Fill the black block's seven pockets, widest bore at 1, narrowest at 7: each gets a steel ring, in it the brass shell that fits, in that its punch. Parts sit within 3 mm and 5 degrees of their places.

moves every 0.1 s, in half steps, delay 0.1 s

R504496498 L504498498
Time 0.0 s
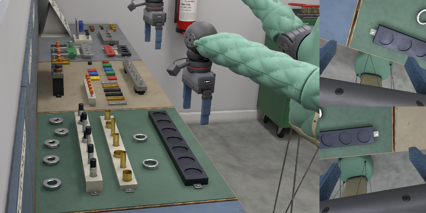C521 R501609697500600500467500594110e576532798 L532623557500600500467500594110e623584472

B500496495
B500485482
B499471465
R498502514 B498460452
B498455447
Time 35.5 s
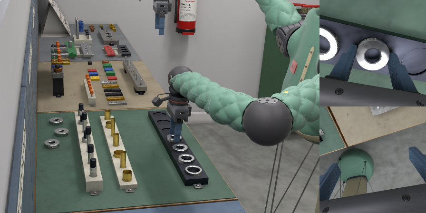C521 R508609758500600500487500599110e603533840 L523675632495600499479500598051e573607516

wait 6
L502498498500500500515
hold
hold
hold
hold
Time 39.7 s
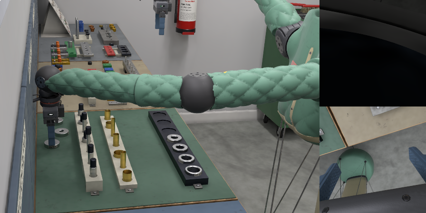C521 R508609758500600500487500599110e604533840 L418677622500600500479500598066e536611575

hold
L504496500
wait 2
L504496498
hold
L504502498
L504510500
L504516500
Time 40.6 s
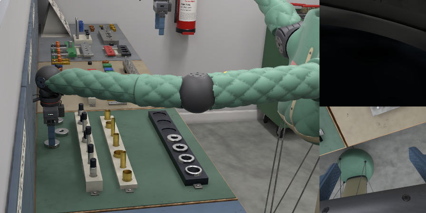C521 R508609758500600500487500599110e604533840 L418677622500600500479500598066e536611575

L502514500
L502508498
hold
hold
hold
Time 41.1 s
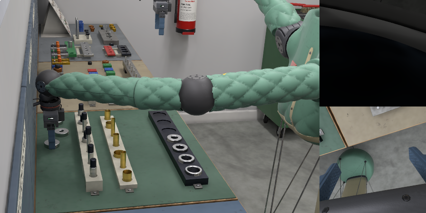C521 R508609758500600500487500599110e604533840 L418680623500600500479500598066e536613575

hold
L504498498500500502477
hold
L504496498500500500500
hold
hold
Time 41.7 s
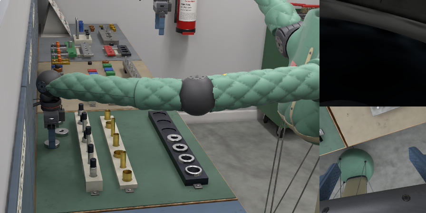C521 R508609757500600500487500599110e604533840 L418680623500600500479500598051e537613574

hold
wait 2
L504490498
L508480500
L512464500
L526438505
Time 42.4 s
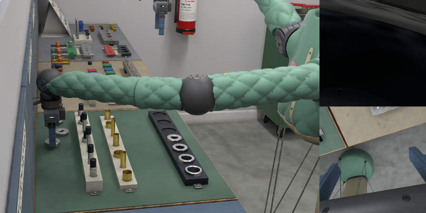C521 R508609758500600500487500599110e604533840 L419677623500600500479500598051e537611573

L542414509
L554402512
L560398514
L562406516
L568414516
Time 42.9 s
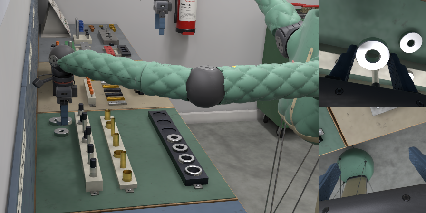C521 R508609757500600500487500599110e604533840 L430657626499600500479500598051e541602563

L581446521
L595470523
L605492525e521500457
Re480498493 L609500528e521502459
L611512530e521508463
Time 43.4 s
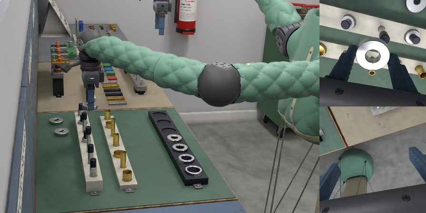C521 R508608757500600500487500599110e603532840 L455648633499600500479500598051e549595546

L609524530
L605524529
L605528527
L607532525
L607534527
